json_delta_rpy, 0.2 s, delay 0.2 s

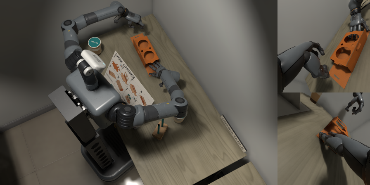R 527 24 -25, 0 11 -99, 13 99 11, 44, tips 67 91 85, 34 146 93, 6 157 96, -22 148 93. L 612 359 133, 9 -15 -98, -67 73 -17, 21, tips 17 -22 107, 27 -76 111, 6 -44 75, -13 -41 67. Base. Camera -148 -685 1792, 24 35 -90, 77 -64 -4

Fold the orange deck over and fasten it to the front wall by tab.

{"right": {"position": {"x": 1.0, "y": 2.4, "z": -2.0}, "grip": 0.52}, "left": {"position": {"x": 3.8, "y": 3.6, "z": -14.6}, "rotation": {"roll": 0.9, "pitch": -0.3, "yaw": -1.0}, "grip": 0.15, "thumb": {"thumb_x": 0.9, "thumb_y": -3.0, "thumb_z": -0.4}, "index": {"index_x": -0.2, "index_y": 7.6, "index_z": -1.8}, "middle": {"middle_x": 0.0, "middle_y": -0.5, "middle_z": -1.9}, "ring": {"ring_x": 0.1, "ring_y": -0.3, "ring_z": -1.1}}, "base": {"forward": -0.1, "left": 0.0, "turn_left": 0.0}}
